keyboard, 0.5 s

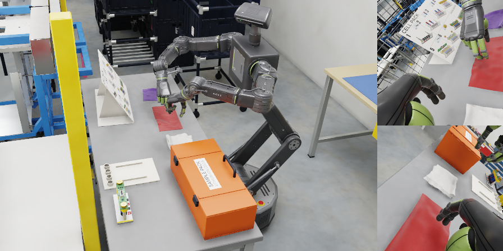R -80 1178 1967, 0 100 0, 24 0 -97, 64, tips 15 7 125, 24 86 126, 7 86 126, -10 40 66, -22 39 60. L -26 1069 1724, -4 100 3, 86 5 -50, 44, tips 15 -17 124, 24 -77 125, 6 -76 125, -10 -40 66, -22 -39 59. Base. Camera 1257, 2 55 83, 100 -3 0

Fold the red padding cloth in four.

R> f46 s5 L> w1
